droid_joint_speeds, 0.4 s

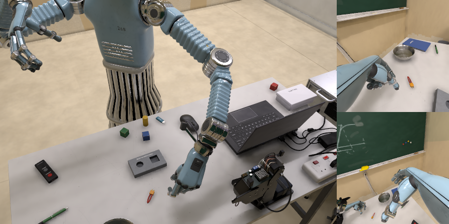R joints 69 45 -15 118 -112 85 -97, 511 13 518, -18 71 -68, 98 17 -7, 108, tips 16 23 126, 25 155 127, 7 155 127, -11 156 122, -28 156 103. L joints 26 66 -24 65 102 -48 -2, 555 422 99, -21 -52 -83, -96 -5 27, 3, tips 17 -69 128, 16 -109 127, 6 -69 82, -9 -63 71, -20 -60 62. Torso joints 392. Camera 1076 597 940, -69 -25 -68, -34 94 0

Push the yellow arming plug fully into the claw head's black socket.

[0.00, 0.00, 0.00, 0.00, 0.00, 0.00, 0.00, 0.00, 0.000, 0.000, 0.000, 0.000, 0.000, 0.000, 0.000, 0.000, 0.000, 0.000, 0.000, 0.000, 0.000, 0.000, 0.000, 0.01, -0.05, -0.05, 0.06, -0.09, 0.08, 0.10, 0.97, 0.000, 0.000, 0.000, 0.000, 0.000, 0.000, 0.000, 0.000, 0.000, 0.000, 0.000, 0.000, 0.000, 0.000, 0.000, 0.000]
